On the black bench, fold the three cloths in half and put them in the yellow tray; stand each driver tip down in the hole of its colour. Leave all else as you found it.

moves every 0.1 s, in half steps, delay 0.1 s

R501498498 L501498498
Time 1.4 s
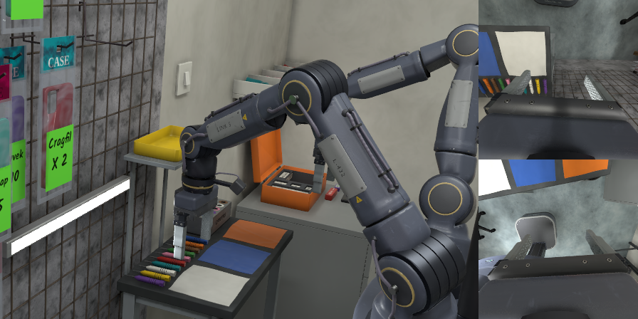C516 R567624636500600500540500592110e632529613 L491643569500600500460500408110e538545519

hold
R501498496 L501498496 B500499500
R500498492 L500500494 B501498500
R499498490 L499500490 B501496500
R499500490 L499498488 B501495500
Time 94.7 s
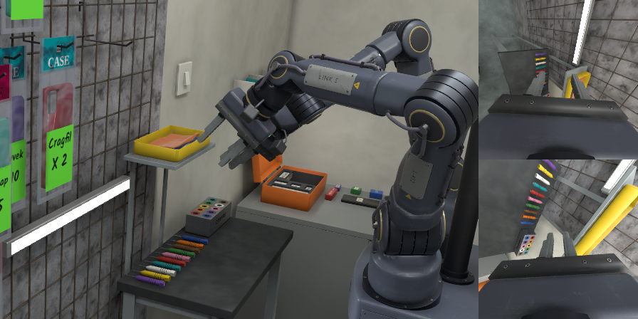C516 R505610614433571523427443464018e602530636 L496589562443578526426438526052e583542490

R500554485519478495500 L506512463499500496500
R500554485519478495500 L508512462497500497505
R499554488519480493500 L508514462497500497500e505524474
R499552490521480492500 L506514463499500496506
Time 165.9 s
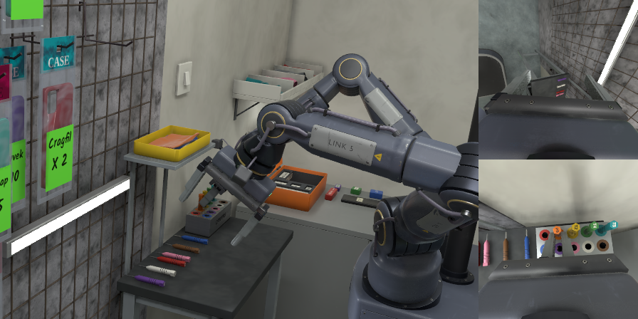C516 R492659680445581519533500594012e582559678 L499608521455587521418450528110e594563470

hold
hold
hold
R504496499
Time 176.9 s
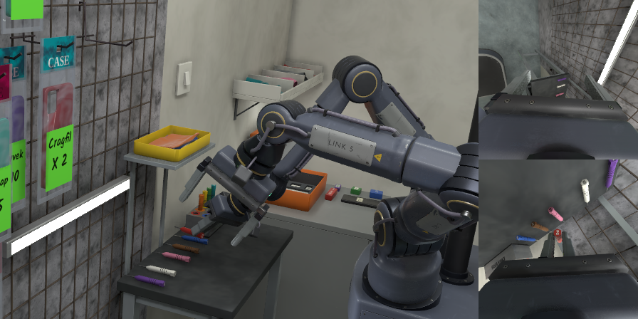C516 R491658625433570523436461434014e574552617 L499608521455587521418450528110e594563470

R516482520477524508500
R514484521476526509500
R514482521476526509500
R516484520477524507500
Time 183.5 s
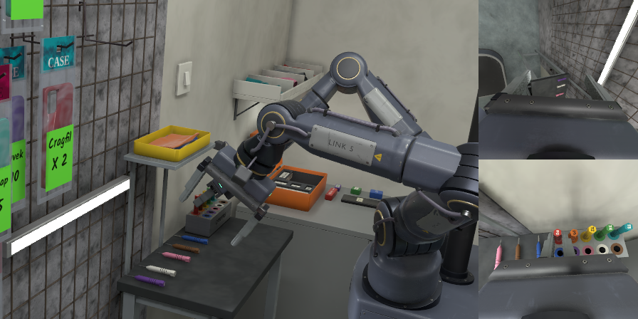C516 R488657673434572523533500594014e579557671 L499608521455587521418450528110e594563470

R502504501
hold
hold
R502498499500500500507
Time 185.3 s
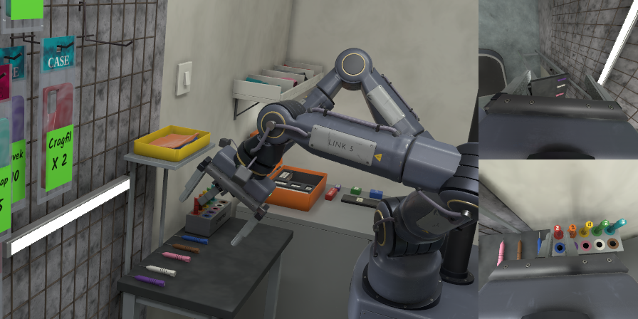C516 R492653671434572523533500594021e582554671 L499608521455587521418450528110e594563470

hold
hold
hold
R511496495504496499500
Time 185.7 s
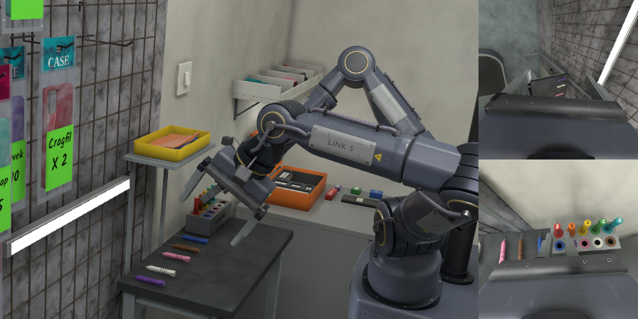C516 R493652671434572523533500594021e583553671 L499608521455587521418450528110e594563470

R520492490508492498500
R529488484513486496500
R536486480517482495500
R540484478521478494500
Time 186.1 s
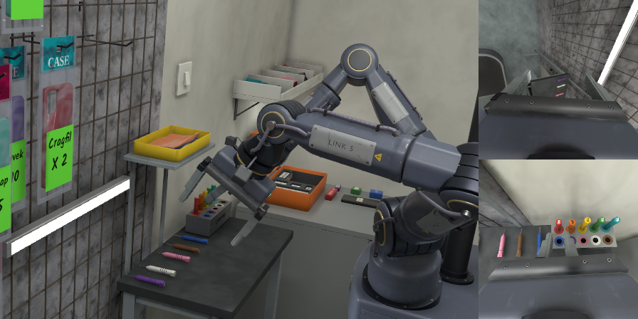C516 R496651669434572523527494596021e585550671 L499608521455587521418450528110e594563470

R537486477523476493503e517476481
R529490479523476493500e511480478
R520494482523476493500
R511498488523476492500
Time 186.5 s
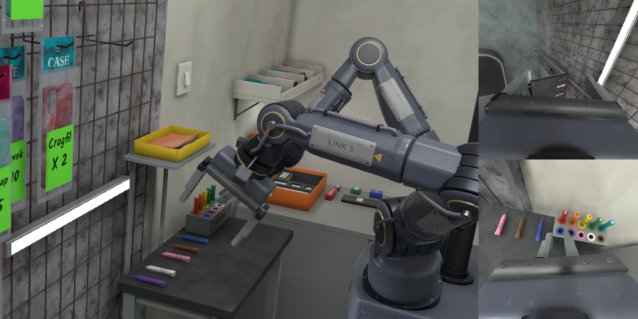C516 R503648665433571523512479597023e589545667 L499608521455587521418450528110e594563470

R507498488523476492500
R504498486523476492500
R505500488524476491500
R505500488523476492500
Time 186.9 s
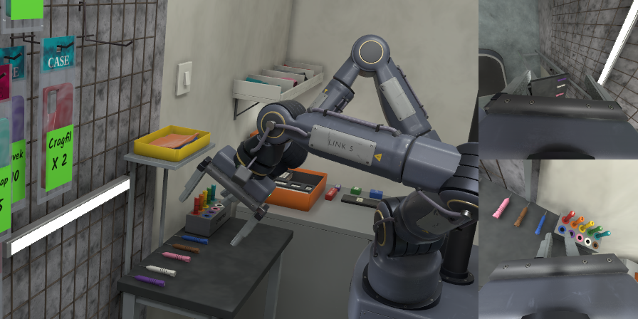C516 R505648661433571524490460591024e589544663 L499608521455587521418450528110e594563470

R504500486523476492500
R503500489523476492500
R503500487523476492500
R503500487523476492500
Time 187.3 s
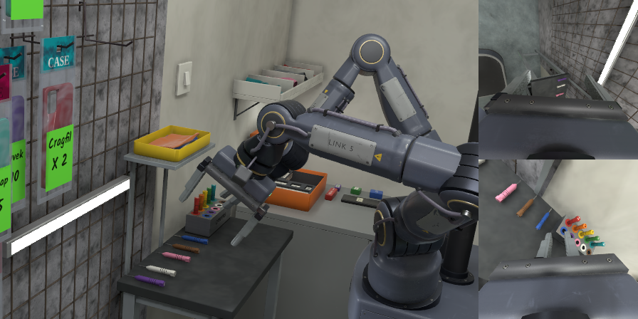C516 R506648658433571524471446579024e588543659 L499608521455587521418450528110e594563470

R503500487523476492500e494496471
R501500489523476492500e494496471
R501500487523474492500e495496474
R501500487523476493500e493498475
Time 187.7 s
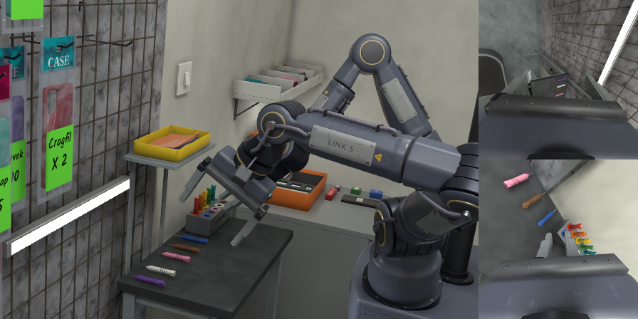C516 R506649655434571524454436561024e586542653 L499608521455587521418450528110e594563470

R501500489523476493500
R499500490523476492500
R499500488523476492500
R499500488523476492500
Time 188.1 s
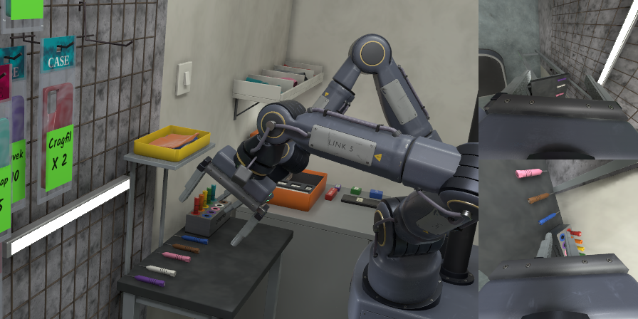C516 R505649652433570524440430539024e585541648 L499608521455587521418450528110e594563470

R499500490523476492500
R499502488524474491500
R499502488524476491500
R497502488523476492500
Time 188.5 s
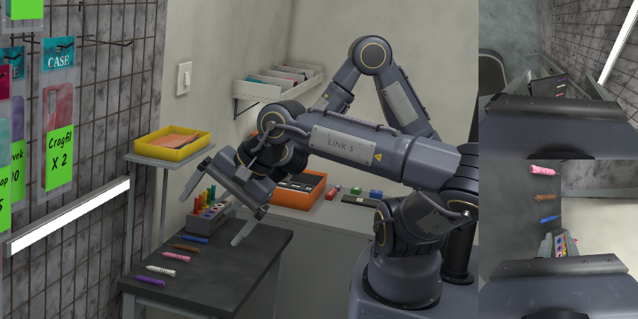C516 R505649650433571524432429517024e584541642 L499608521455587521418450528110e594563470

R497502488523476492500
R497504488523476492500e492504465
R496506487523476492500e492506465
R497506488523476492500e493506467
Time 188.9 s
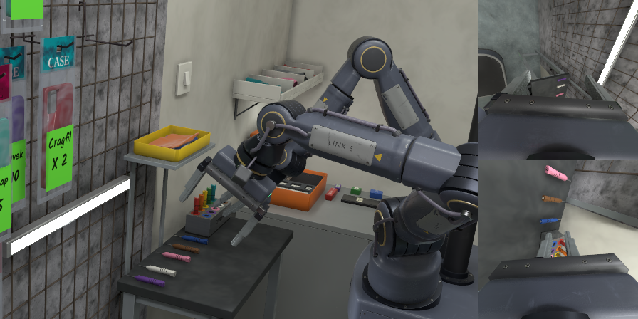C516 R503650647433571524426434488024e583542635 L499608521455587521418450528110e594563470

R497506488523476492500e493508469
R497506488523474493500e493508469
R497508488523474492500e491510469
R497510488523476492500
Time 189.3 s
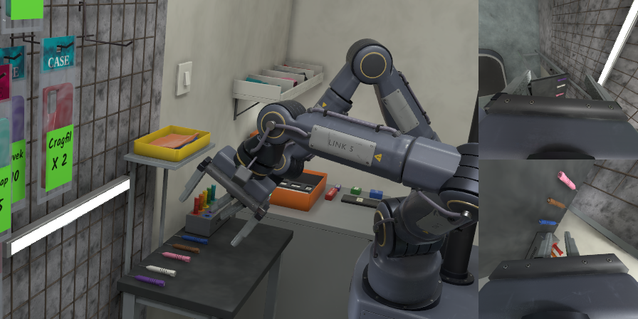C516 R502652644433571524426442467024e581543628 L499608521455587521418450528110e594563470

R496510487523476492500
R495512489523476492500
R495512489523476493500
R495514489523476493500
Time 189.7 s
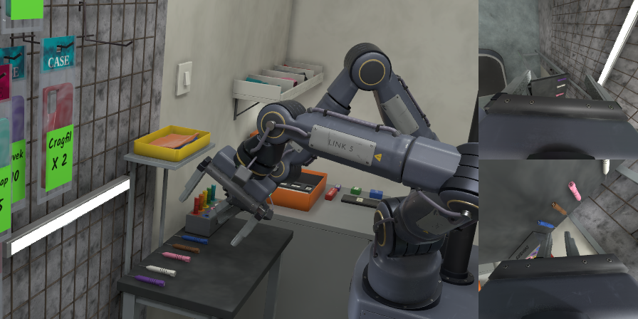C516 R501655641433571523432456441024e579546621 L499608521455587521418450528110e594563470

R497514488523476492500
R497516488523476492500
R493520490523474492500
R488528493523474492500
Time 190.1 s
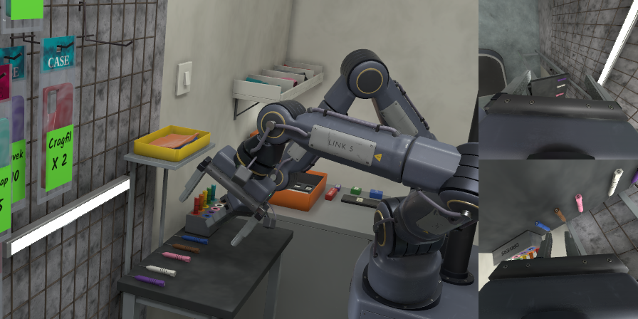C516 R499658639433571524441470425024e577549616 L499608521455587521418450528110e594563470

R482536497523476492500
R479542498521480494500
R477542500517482495500e468540503
R482532503511486495500e473530514
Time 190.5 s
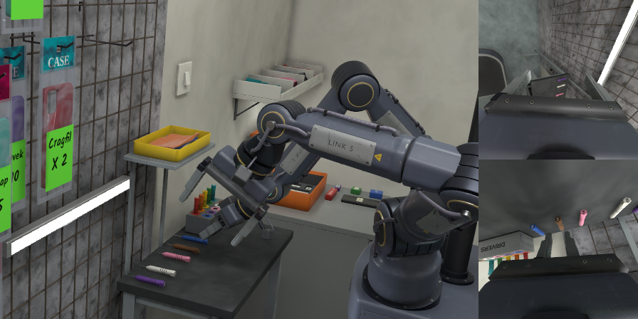C516 R495666637433570524457490410024e572557612 L499608521455587521418450528110e594563470

R488520503508492498500e484518509
R498510499504496499500
hold
hold
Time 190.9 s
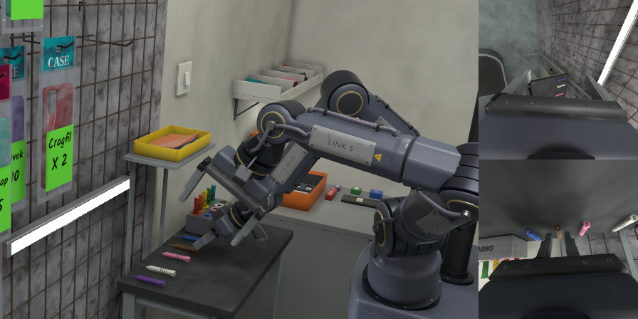C516 R492671637433570524463497407024e568561614 L499608521455587521418450528110e594563470

hold
R499500502500498500500
R497502503502496499500
R493506506504496499500
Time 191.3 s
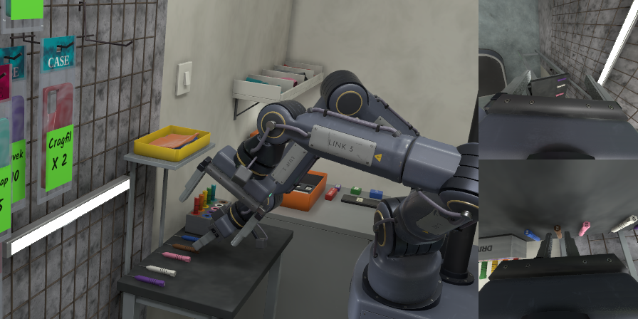C516 R492672637433571523465497407024e567561614 L499608521455587521418450528110e594563470

R491510507504494499500
R489512505
R489512505
R493508504
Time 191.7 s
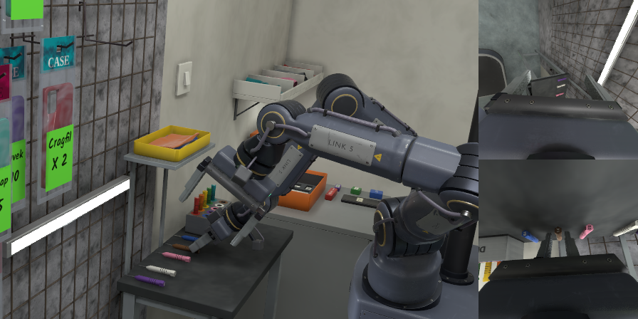C516 R489674638433571522468499405024e566564615 L499608521455587521418450528110e594563470

R497504503
R498502501
hold
hold
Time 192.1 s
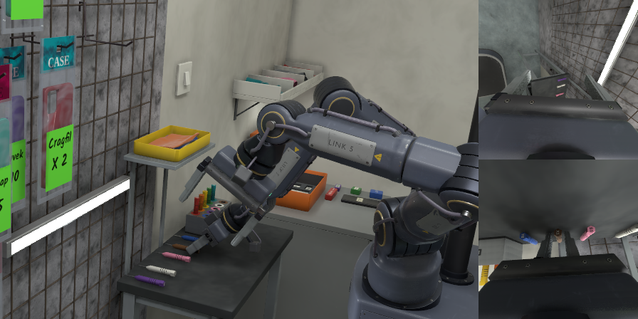C516 R488676639433571523468499405024e564566616 L499608521455587521418450528110e594563470

R502498501500500500497
hold
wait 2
R502498501500500500497
hold
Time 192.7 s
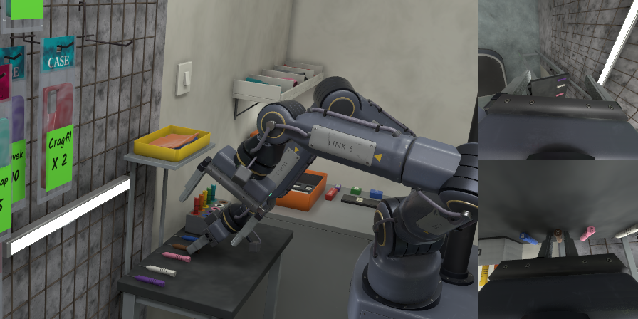C516 R488676639433571523468499405021e564566616 L499608521455587521418450528110e594563470

R502498501501500502497
hold
R502500499500500500497
hold
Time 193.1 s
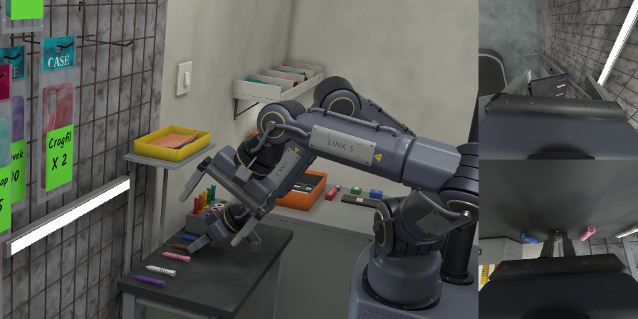C516 R488675639433570523468500405015e564566616 L499608521455587521418450528110e594563470

R502500499500500500497
hold
R502500499500500500497
hold
